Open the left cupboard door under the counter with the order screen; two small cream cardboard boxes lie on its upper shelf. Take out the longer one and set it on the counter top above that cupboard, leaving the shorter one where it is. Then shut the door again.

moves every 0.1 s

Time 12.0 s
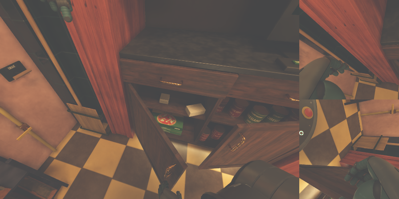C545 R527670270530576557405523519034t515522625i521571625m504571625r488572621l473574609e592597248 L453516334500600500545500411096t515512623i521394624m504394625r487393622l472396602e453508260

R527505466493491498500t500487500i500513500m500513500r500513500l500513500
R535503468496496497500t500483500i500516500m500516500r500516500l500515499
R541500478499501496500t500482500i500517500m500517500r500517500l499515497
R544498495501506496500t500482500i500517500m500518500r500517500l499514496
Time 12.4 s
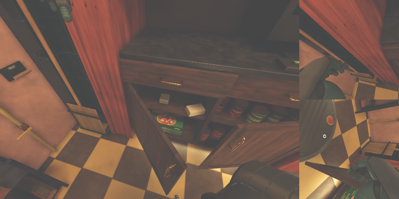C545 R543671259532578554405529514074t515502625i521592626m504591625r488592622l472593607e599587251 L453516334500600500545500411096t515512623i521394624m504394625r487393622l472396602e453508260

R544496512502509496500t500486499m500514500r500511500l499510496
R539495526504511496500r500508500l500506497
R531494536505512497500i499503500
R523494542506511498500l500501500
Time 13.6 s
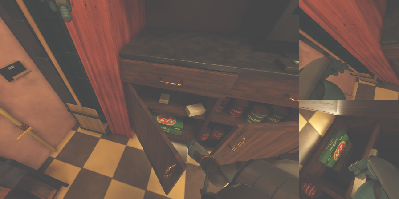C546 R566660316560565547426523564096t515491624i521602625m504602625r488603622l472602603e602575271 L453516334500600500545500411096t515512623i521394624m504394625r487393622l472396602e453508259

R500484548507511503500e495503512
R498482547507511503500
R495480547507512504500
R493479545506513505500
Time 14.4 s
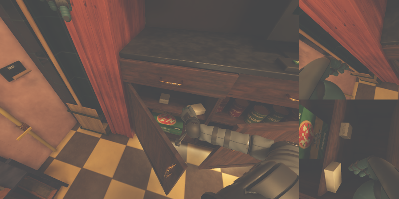C546 R561644353567566534453502588096t515491624i521602625m504602625r488603622l472602603e593586279 L453515333500600500545500411096t515512623i521394624m504394625r487393622l472396602e453508259

R494489516503505502500
R497493508501503501500
hold
hold
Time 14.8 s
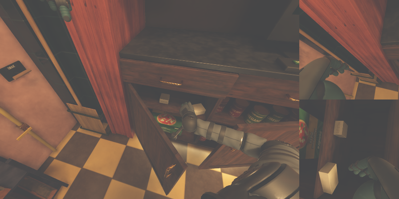C546 R560642356567566532456501590096t515491624i521602625m504602625r488603622l472602603e590589281 L453515333500600500545500411096t515512623i521394624m504394625r487393622l472396602e453508259

hold
hold
hold
hold
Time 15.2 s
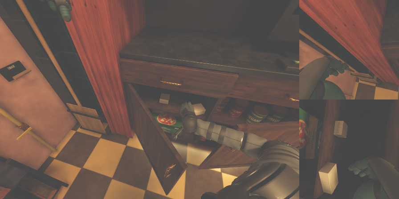C546 R560642356567566533456500590096t515491624i521602625m504602625r488603622l472602603e590589281 L453515333500600500545500411096t515512623i521394624m504394625r487393622l472396602e453508259

R500498499501500500500
hold
hold
hold
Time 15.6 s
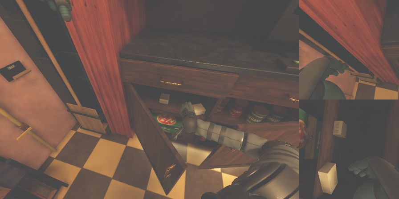C546 R560642357567566533456500590096t515491624i521602625m504602625r488603622l472602603e590589281 L453515333500600500545500411096t515512623i521394624m504394625r487393622l472396602e453508259

R500501499 L500502497e500503501
R500507499e499507501 L500508497e500508501
R499515499e499515501 L499516498e501516501
R499521499e499521501 L499522498e494521500
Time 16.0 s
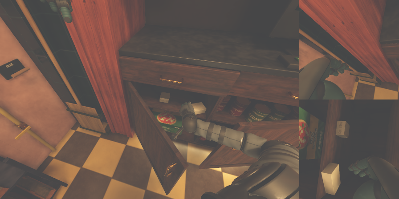C545 R559640356568566533457500590096t515491624i521602625m504602625r488603622l472602603e589585281 L452514334500600500544500410096t515512623i521394624m504394625r487393622l472396602e451504260

R500525499e498524499 L499526497e485522500
R500522499e498522499 L499523497e491521500
R499516499e500519501 L499518497e503519501
R500516499e500519501 L500518497e505520501
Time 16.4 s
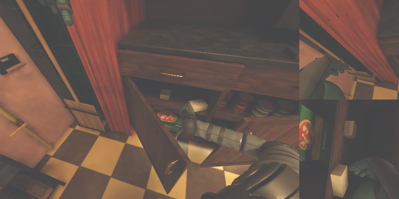C545 R559640361567566533456500590096t515491624i521602625m504602625r488603622l472602603e589586285 L452514338500600500545500411096t515512623i521394624m504394625r487393622l472396602e448504263

R500519499e499521500 L500520498e501521501
R500519499e499520500 L499519498e501520501
R499518500e499519501 L499518498e502520501
R500514499e500517501 L500515497e509519502
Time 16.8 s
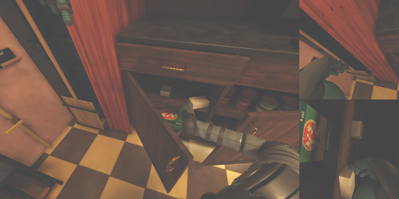C546 R560644354568566533457500590096t515491624i521602625m504602625r488603622l472602603e590590278 L453518332500600500544500410096t515512623i521394624m504394625r487393622l472396602e448508257

R500507499e502512501 L500509498e518515502
Le514507501
hold
hold
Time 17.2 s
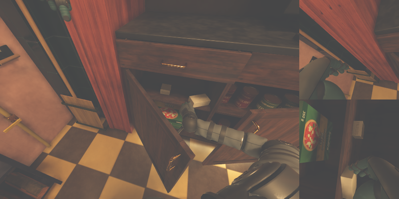C545 R558638356568566532457500590096t515491624i521602625m504602625r488603622l472602603e588585280 L451512334500600500544500410096t515512623i521394624m504394625r487393622l472396602e450504259

hold
R500500501
R504499509501501500500
R508498519502502500500
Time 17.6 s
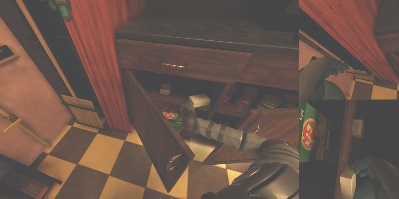C545 R560638359568566532458499591096t515491624i521602625m504602625r488603622l472602603e587586280 L451512334500600500544500410096t515512623i521394624m504394625r487393622l472396602e450504260

R512497528503503499500
R515497534504504499500
R517497538504504499500
R518497539504504499500
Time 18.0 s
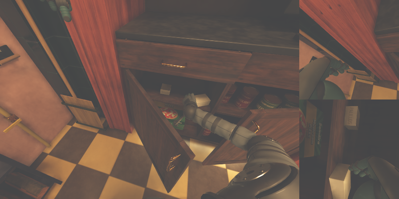C545 R567637375571563531464495593096t515491624i521602625m504602625r488603622l472602603e582588285 L451512334500600500544500410096t515512623i521394624m504394625r487393622l472396602e450504259

R519499539504505500500
R521502537503505500500
R521507530501505499500
R519512523499505498500
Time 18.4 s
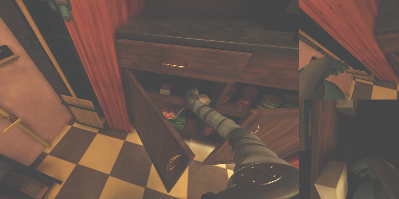C545 R576640390574562526472494596096t515491624i521602625m504602625r488603622l472602603e572590293 L451512334500600500544500410096t515512623i521394624m504394625r487393622l472396602e450504259

R513515514497505498500
R509514506497504499500
R506511502498502499500
R504509500499502499500t500504501m500498500r500498500
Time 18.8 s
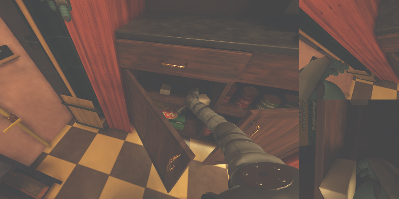C545 R580645393577561519477498597096t515492624i521603625m504602625r488603622l472602603e562590298 L451512334500600500544500410096t515512623i521394624m504394625r487393622l472396602e450504259

R504508499498502499500t500507501i500502500m500495500r500495500l500499501
R503508498t500506500
R502506498499501500500t500504500m500495500r500495500l500498501
R501502498t500503500m500495500r500495500l500496502
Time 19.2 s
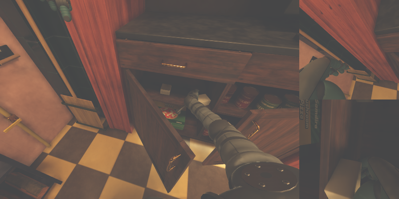C545 R581648393577562517479500598087t515498625i521605624m504596625r488597622l472599605e558590301 L451512334500600500544500410096t515512623i521394624m504394625r487393622l472396602e450504259

Rt500504500m500495500r500495500l500495502
Rt500504500m500495500r500495500l500495502
Rt500504500m500495500r500495500l500495502
R501500497t500504500m500495500r500495500l500494501
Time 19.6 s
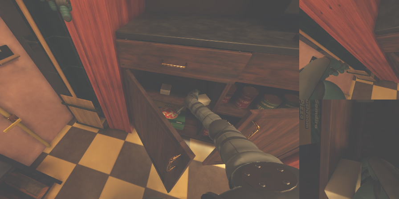C545 R581648393577562517479500598080t515503625i521605624m504591625r488591622l473591609e558590301 L451512334500600500544500410096t515512623i521394624m504394625r487393622l472396602e450504259

Rt500504500m500495500r500495500l499495501
R501499496t500504500m500495500r500495500l499497500
R499495495t500499500i500496501m500499500r500501500l499503499
R496492492500499499500t500506500i500492502m500499500l499508498
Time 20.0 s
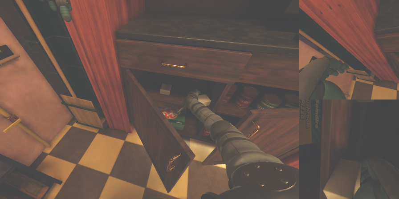C545 R581647392577562517479500598075t516504625i521602625m504587626r488588622l473583611e559590300 L451512334500600500544500410096t515512623i521394624m504394625r487393622l472396602e450504259

R488489487t500514500i500490503m500498500
R481490480500498500500t500518499i500490502m500495499r500499500
R479490477500497500500t500514499m500493499
R481489477500498500500t500515499m500491499r500498500l500499500
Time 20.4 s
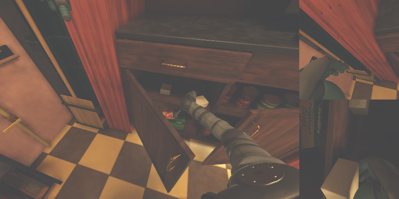C545 R573644384576562520475500597066t516510625i521592627m504588625r488588622l472591609e568593293 L451512334500600500544500410096t515512623i521394624m504394625r487393622l472396602e450504259

R486490481500499500500t500515499i500497500m500490499r500498500
R490493485500499500500t499515499m500489499l500498500e509498495
R495496492r500498500
hold
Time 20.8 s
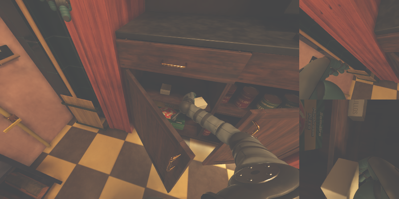C545 R569641379576562520474500597064t516510625i521591627m504588625r488587622l473588609e572592290 L451512334500600500544500410096t515512623i521394624m504394625r487393622l472396602e450504259

hold
hold
hold
R496491490500496499500
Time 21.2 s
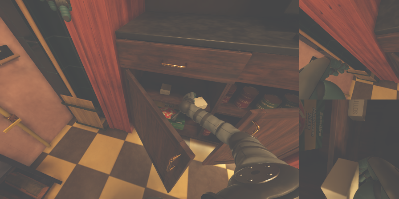C545 R569641379576562521473500596064t516510625i521591627m504588626r488587622l473588609e572592290 L451512334500600500544500410096t515512623i521394624m504394625r487393622l472396602e450504259

R493483480499492499500
R493477471499491499500
R494472465500492499500t498515499r500498500
R501469461498495499500
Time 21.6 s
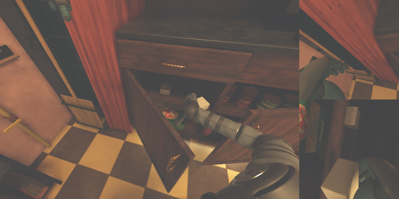C545 R566631366573561530461501592064t516510625i521591627m504588626r487587622l473588609e585585284 L451512334500600500544500410096t515512623i521394624m504394625r487393622l472396602e450504259

R508467460495498499500
R506463463493501500500
R499458468492503501500
R489455476492502502500
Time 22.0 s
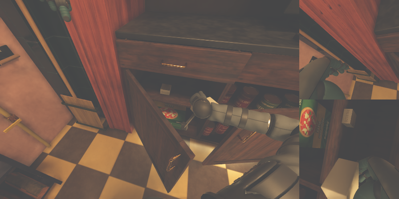C545 R567614351573564523462511592063t516511625i521591627m504588626r487587622l473588609e596566282 L451512334500600500544500410096t515512623i521394624m504394625r487393622l472396602e450504259

R481453482493500503500
R478452486494497504500
R476452488495493504500t497514498r501497500
R476451489496490504500
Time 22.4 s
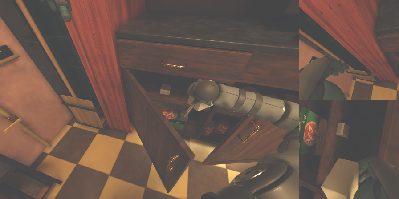C545 R556594345567570523454516587063t516511625i521591627m504588626r488587622l473588609e595560285 L451512334500600500544500410096t515512623i521394624m504394625r487393622l472396602e450504259

R477451490497488503500
R480451491499485502500
R482451493500483502500
R485451496502483502500
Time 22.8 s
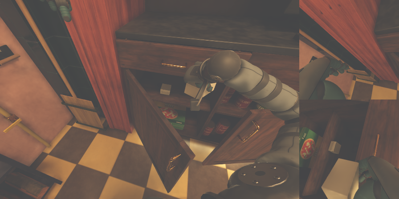C545 R548575343559573535437515576063t515511625i521591627m504588626r488587622l473588609e593559289 L451512334500600500544500410096t515512623i521394624m504394625r487393622l472396602e450504259

R487452498505482502500
R490453500507483501500
R492454501507484501500
R494455502508484501500
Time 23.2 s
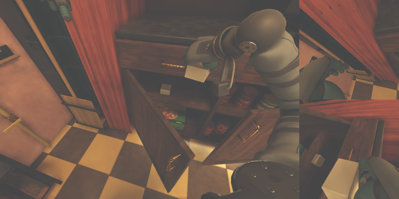C545 R542552344544569557417507555063t515511625i521591627m504587626r488587622l473588609e590557293 L451512334500600500544500410096t515512623i521394624m504394625r487393622l472396602e450504259

R496455504510484501500
R498455506510484501500
R500456510510484501500
R504461521508486500500
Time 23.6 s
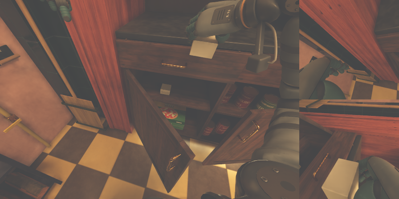C545 R542532349526560576406499533063t515511625i521591627m504587626r488587622l473588609e588554296 L451512334500600500544500410096t515512623i521394624m504394625r487393622l472396602e450504259

R508469532505488499500
R510481542501494499500
R510492548499500499500
R510497551498505498500
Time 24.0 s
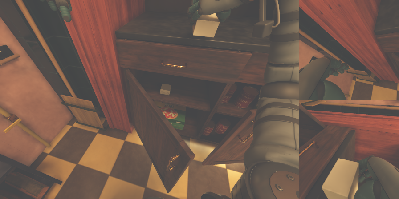C545 R546525369521560577404500527063t515511625i521591627m504587626r488587622l473588609e580551303 L451512334500600500544500410096t515512623i521394624m504394625r487393622l472396602e450504259

R510498551498509498500
R510499550499510499500
R511502550500510499500
R512506546501511499500t499514499i500500499r500498500
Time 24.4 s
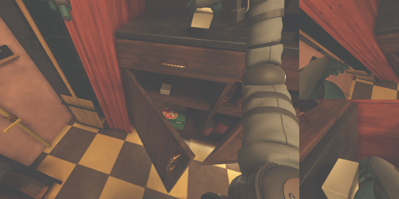C545 R551526389531562572408502538063t515511625i521591627m504587626r488587622l473588609e568544310 L451512334500600500544500410096t515512623i521394624m504394625r487393622l472396602e450504259

R511509541501512499500
R509513531501509500500
R506516519501505500500t499515498i500495500m500488499l500498500
R504514509
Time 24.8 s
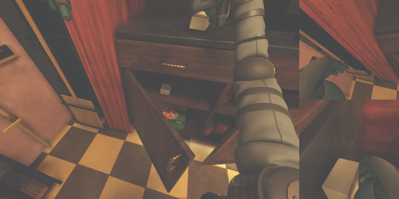C545 R555532404541562567413503550062t516511625i521589626m504588626r488587622l473587609e562542313 L451512334500600500544500410096t515512623i521394624m504394625r487393622l472396602e450504259

R501510503
R500507500
R500505499t499512499i500498500m501491499
Rt500504500i500499500m500497500r500499500
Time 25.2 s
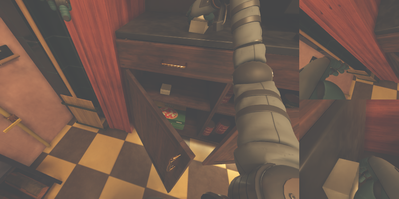C545 R556536405541561568413503550061t515511624i521588626m504587626r488587622l473586609e563544313 L451512334500600500544500410096t515512623i521394624m504394625r487393622l472396602e450504259

R500499498t500499500i500501500m500501500r500501500l500501500
Rt500499500i500502500m500501500r500502500l500502500
Rt500498500i500502500m500502500r500503500l500503500 L500501497
R499499498t500498500i500503500m500502500r500503500
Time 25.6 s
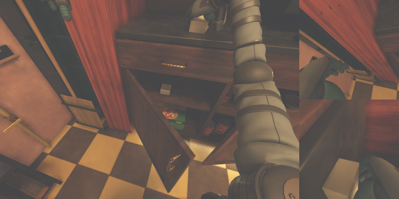C545 R556535405541561568414503550067t515509625i521591626m504590626r488589622l473589609e563544313 L451512334500600500544500410096t515512623i521394624m504394625r487393622l472396602e450504259

Rt500493500i500506500m500505500r500506500l501503500
Rt500486500i500509500m500510499r500510500l500509497
Rt500487500i500508500r500509500l499510496
R499499498i500506499l499507497
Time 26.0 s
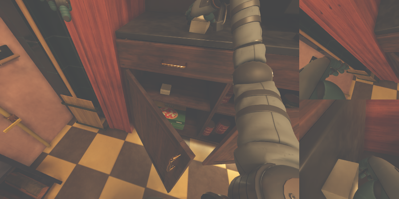C545 R555535405541561568413502550090t515495625i521601626m504599625r488599622l472598606e563544313 L451512334500600500544500410096t515512623i521394624m504394625r487393622l472396602e450504259

Ri500504499l499504498
Rr500501500
Ri500501500
Ri500498500l500502499
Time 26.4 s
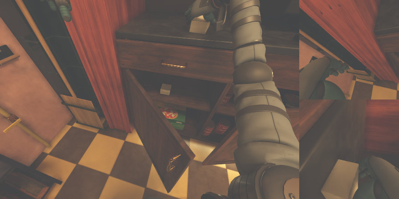C545 R555535405541561568413503550093t515494625i521604625m504600625r487600622l472598606e563544313 L451512334500600500544500410096t515512623i521394624m504394625r487393622l472396602e450504259

Ri500497500
R498494495500499500500
R494486490500498501500
R489479483500496503500
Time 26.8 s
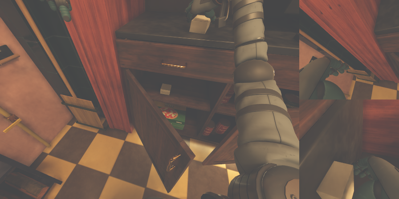C545 R554532402539562568412501548092t515494625i521600625m504600625r487600622l472600605e563543313 L451512334500600500544500410096t515512623i521394624m504394625r487393622l472396602e450504259

R483478475499492506500
R480480469497488509500
R478485466496486510500
R475491463495486509500t500505500i500493500m500494500r500495500l500495502
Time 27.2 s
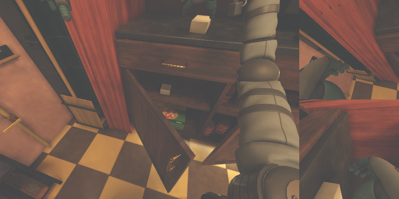C545 R544524389517568571406491531091t515494625i521600625m504600625r487600622l472599605e564542312 L451512334500600500544500410096t515512623i521394624m504394625r487393622l472396602e450504259

R472496459494488508500t500511500i500487500m500488500r500490500l500490504
R470500456494490508500t500511500i500487500m500488500r500489500l500489504
R469504456494491507500t500510499i500487500m500488500r500489500l499489501
R470507456493491505500t500510499i500487500m500488500r500489500l499491500
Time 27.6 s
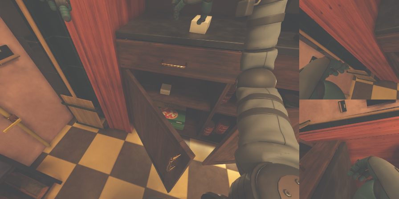C545 R530525371499575566403483518061t515507624i521583625m504585625r488587622l473582610e566548312 L451512334500600500544500410096t515512623i521394624m504394625r487393622l472396602e450504259

R471510457492492504500t500511500i500487500m500488500r500489500e503512499
R472514457491494503500t500512500i500488500m500488500r500488500l500492499e509510496
R473517457491495502500t500511500i500488500m500488500r500488500l500490499e509509495
R473518457491495501500t500510500i500489500m500488500r500487500l500490500e511507494
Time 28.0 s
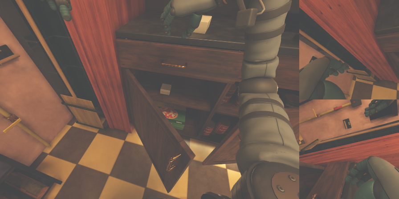C545 R517531352491582557402481511032t515521624i521567625m504569625r488571622l473571609e569552310 L451512334500600500544500410096t515512623i521394624m504394625r487393622l472396602e451504259

R473521457490496500500t500509500i500495500m500490500r500488500l500493500e507507496
R475524458489497499500t500510500i500495500m500495500r500494500l500495500e501509499
R476526459489498499500t500500499i500498500m500499500r500496499l500495500
R478527460489499497500t500505498i500494499m500498499l500497500e501505499
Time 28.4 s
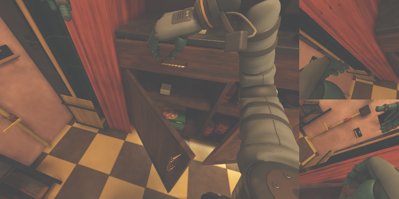C545 R507543333490590543402484510018t515529624i521561625m504562625r488562622l473564609e571555309 L451512334500600500544500410096t515512623i521394624m504394625r487393622l472396602e451504259

R479529461488499496500t500503500i500499500m500499500e502501499
R481531462488500495500t500502501r500499500
R483533464488501494500t500501501
R485535465487502492500t500502500i500498500m500499500
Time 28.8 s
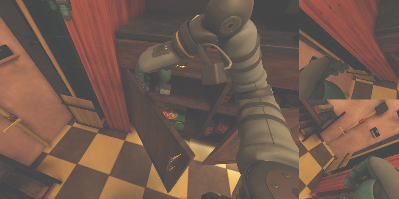C545 R501559317499597526401495513014t515531624i521560625m504561625r488561621l473563609e571558310 L453514334500600500543500410096t515512623i521394624m504394625r487393622l472396602e453506260

R487538466486503491500t501509497i500495498m500497499e490506504
R490540469485503490500t500502500i500499500m500499500e494504502
R494540473485503489500t499499501i500503501e493508502
R497539478486504489500e492511501
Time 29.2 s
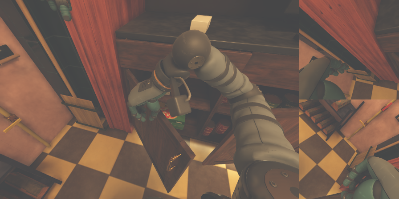C545 R496575303516599503403515517011t515534624i521560625m504560625r488561621l473563609e566559311 L451512334500600500544500410096t515512623i521394624m504394625r487393622l472396602e451504259

R501538483487505489500m500501500e494513499
R505535488487504489500
R508530493488504490500
R509524498491504491500
